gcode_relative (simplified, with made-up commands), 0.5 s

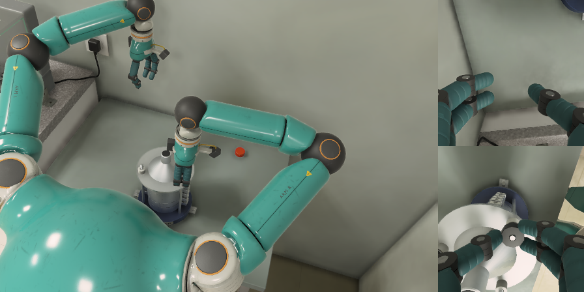R 322 -57 208, 2 4 -100, -95 -31 -3, 16, tips 0 -17 145, 12 16 145, -12 17 146. L 561 186 265, 0 0 -100, -100 9 0, 37, tips 0 28 146, 12 -27 146, -12 -26 146. Base. Camera -238 -270 999, 65 15 -74, 35 -93 12

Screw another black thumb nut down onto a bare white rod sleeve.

T1 G91 G1 X-0.7 Y-1.4 Z-0.4 A-0.3 B2.8 C-62.4 S1.0
T2 G91 G1 X0.0 Y0.0 Z0.0 A0.0 B0.0 C0.0 S37.2
